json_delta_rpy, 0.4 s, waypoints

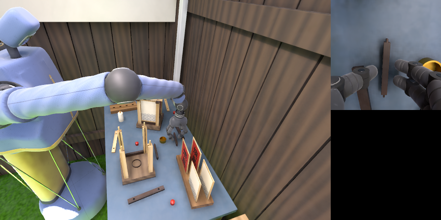R 852 12 819, -4 -1 -100, -99 -12 4, 28, tips 0 -26 177, 15 24 178, -15 24 178. Base. Camera 735 -776 1626, 4 80 -60, 100 -1 5

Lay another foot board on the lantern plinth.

{"arm": {"position": {"x": 0.3, "y": -0.3, "z": -12.3}, "rotation": {"roll": 0.0, "pitch": -0.2, "yaw": 0.5}, "thumb": {"thumb_x": 0.0, "thumb_y": -0.3, "thumb_z": 0.0}, "index": {"index_x": 0.0, "index_y": 0.1, "index_z": -0.1}, "middle": {"middle_x": 0.0, "middle_y": 0.1, "middle_z": -0.1}}, "base": {"forward": -0.1, "left": 0.7, "turn_left": -0.1}}
